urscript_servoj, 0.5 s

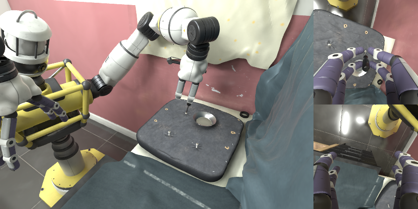R joints 126 20 -65 101 126 -115 -30, 479 -83 218, 0 0 -100, -58 81 0, 202, tips 29 -117 235, 29 116 235, -29 116 235, -29 -116 235. L joints 163 34 -147 77 -46 112 140, 640 556 217, -26 16 -95, -50 82 27, 11, tips 29 19 235, 29 -18 235, -29 -22 235, -29 24 235. Torso joints 221. Camera 1106 -32 672, -62 53 -58, 65 76 0
servoj([2.2039, 0.3532, -1.1322, 1.7694, 2.1906, -2.0111, -0.5294]) # right
rq_move(0) # right
set_thumb([0.029, -0.117, 0.235]) # right
set_index([0.029, 0.116, 0.235]) # right
set_middle([-0.029, 0.116, 0.235]) # right
set_ring([-0.029, -0.116, 0.235]) # right
servoj([2.8433, 0.6000, -2.5585, 1.3426, -0.8061, 1.9552, 2.4352]) # left
rq_move(241) # left
set_thumb([0.029, 0.019, 0.235]) # left
set_index([0.029, -0.018, 0.235]) # left
set_middle([-0.029, -0.022, 0.235]) # left
set_ring([-0.029, 0.024, 0.235]) # left
set_torso([0.221])

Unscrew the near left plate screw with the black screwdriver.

servoj([2.2018, 0.3537, -1.1330, 1.7704, 2.1894, -2.0097, -0.5300]) # right
servoj([2.7918, 0.6390, -2.4629, 1.3381, -0.8462, 1.9864, 2.7854]) # left
rq_move(240) # left
set_thumb([0.029, 0.019, 0.234]) # left
set_middle([-0.029, 0.026, 0.209]) # left
set_ring([-0.029, -0.026, 0.209]) # left
set_torso([0.222])
